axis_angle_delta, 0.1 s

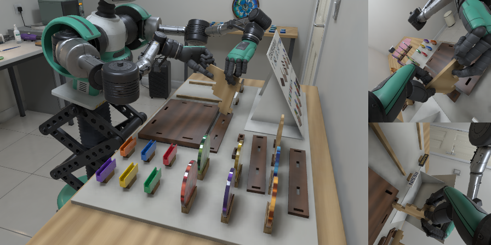R 492 5 162, 83 -32 -46, 36 93 -1, 3, tips 15 37 125, 24 55 125, 5 56 125, -10 41 61, -21 40 55. L 575 -28 158, -2 -3 -100, 39 92 -4, 3, tips 16 -37 124, 24 -55 125, 6 -54 125, -10 -43 56, -22 -42 51. Base. Camera 717 -1011 501, -27 84 -46, 95 31 1

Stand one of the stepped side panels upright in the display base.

right position: 0.0 0.0 0.0; gripper: 0.0; thumb: 0.2 2.0 -0.8; index: -0.3 -1.0 -0.4; middle: 0.0 -0.8 -0.4; ring: 0.0 0.0 -0.2; little: 0.0 0.0 -0.2
left position: 0.0 0.0 0.2; gripper: 0.4; thumb: 0.0 0.1 0.0; index: -0.1 -0.1 0.0; middle: 0.0 -0.1 0.0; ring: 0.0 0.0 0.0; little: 0.1 0.1 0.1
base: 0.0 0.0 0.0
